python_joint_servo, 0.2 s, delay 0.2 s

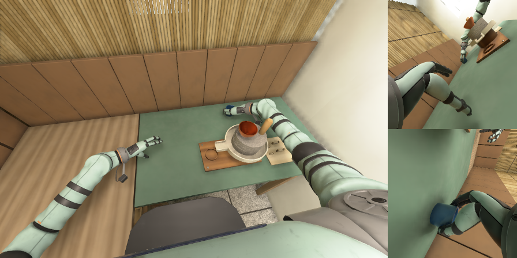R joints 35 39 -20 53 118 -55 -122, 616 -329 34, 76 1 -65, -1 100 0, 49, tips 13 7 105, 18 68 105, 3 69 105. L joints 9 38 -28 105 100 -37 -49, 418 109 63, 29 -50 -82, -41 71 -58, 81, tips 13 10 103, 18 -89 104, 3 -89 105. Torso joints 316. Base. Camera 97 -14 617, 58 -11 -81, -17 -98 1
right.servo_j([0.603, 0.682, -0.343, 0.921, 2.054, -0.963, -2.134])
right.gripper.move(0.049)
right.move_thumb(0.013, 0.007, 0.105)
right.move_index(0.018, 0.068, 0.105)
right.move_middle(0.003, 0.069, 0.105)
left.servo_j([0.160, 0.669, -0.481, 1.830, 1.738, -0.640, -0.848])
left.gripper.move(0.081)
left.move_thumb(0.013, 0.010, 0.103)
left.move_index(0.018, -0.089, 0.104)
left.move_middle(0.003, -0.089, 0.105)
torso.move(0.316)
base.move(0.000, 0.000, 0.000)

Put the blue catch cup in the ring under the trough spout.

right.servo_j([0.597, 0.729, -0.357, 1.011, 2.032, -0.957, -2.042])
right.gripper.move(0.035)
right.move_thumb(0.013, 0.021, 0.104)
right.move_index(0.017, 0.058, 0.104)
right.move_middle(0.004, 0.064, 0.104)
